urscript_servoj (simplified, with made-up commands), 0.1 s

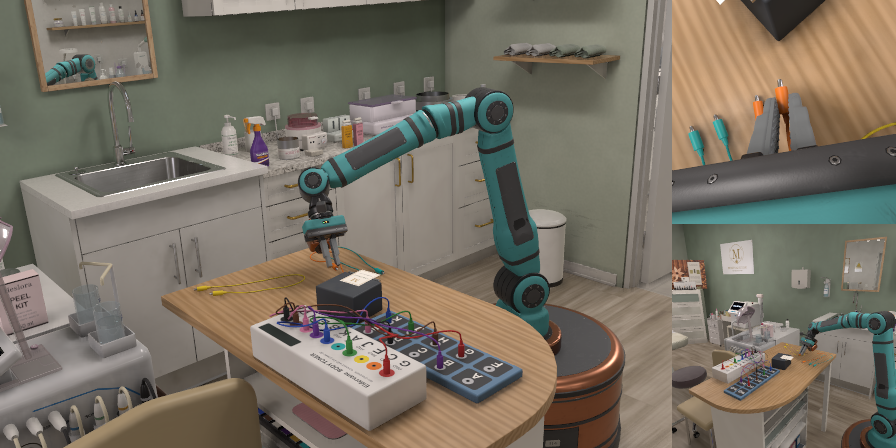R joints 28 8 103 38 74 75, 698 -192 63, 25 53 -81, 90 -43 0, 12. Base. Camera 1858 1048 740, -65 -69 -32, -71 70 -6
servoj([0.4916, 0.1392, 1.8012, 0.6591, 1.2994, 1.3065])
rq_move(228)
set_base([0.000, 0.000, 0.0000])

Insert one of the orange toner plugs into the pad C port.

servoj([0.4900, 0.1358, 1.7905, 0.6524, 1.3114, 1.3150])
rq_move(255)
